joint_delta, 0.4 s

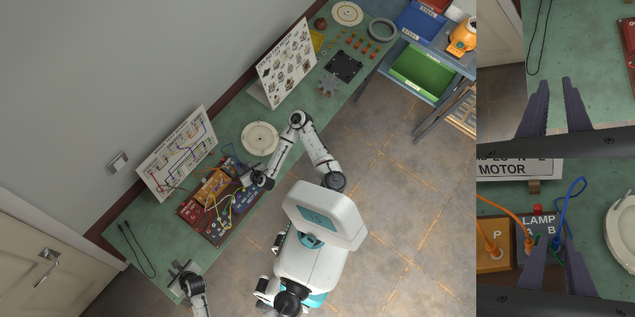R joints 84 49 -124 128 21 -88 127, 452 -293 67, 61 -35 -71, -50 -87 0, 23. L joints 74 72 -70 124 70 -72 38, 491 281 212, 49 -13 -86, -25 -97 0, 20. Torso joints 382. Base. Camera 245 379 1825, 12 -37 -92, -91 -41 5

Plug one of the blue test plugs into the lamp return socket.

R512498504541514462510500 L499501499500499502500500 T501 B500500500
